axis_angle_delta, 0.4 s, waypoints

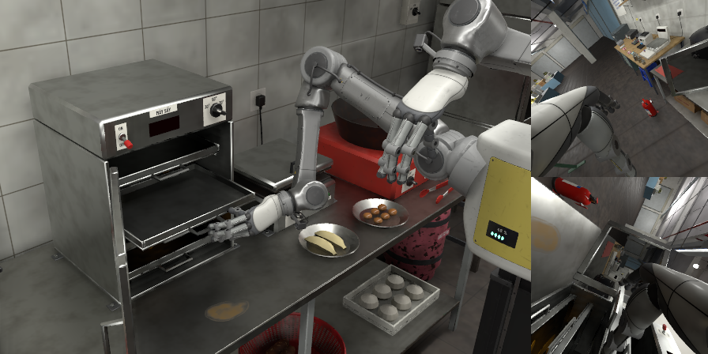R 414 -624 1024, 43 -87 -26, 90 44 0, 104, tips 9 -10 133, 25 112 135, 7 113 135, -11 113 131. L 478 -97 1405, 0 0 -100, -100 0 0, 104, tips 9 10 133, 25 -112 135, 7 -113 135, -11 -113 131. Camera 1238 331 1787, -64 -63 -45, -71 70 2

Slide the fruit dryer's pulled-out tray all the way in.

right position: 0.1 -6.9 0.0; rotation: -0.63 0.66 0.42 0.3; thumb: 0.0 0.0 0.0; index: 0.0 0.0 0.0; middle: 0.0 0.0 0.0; ring: 0.0 0.0 0.0
left position: 0.0 0.0 0.0; rotation: -0.77 -0.64 0.00 0.1
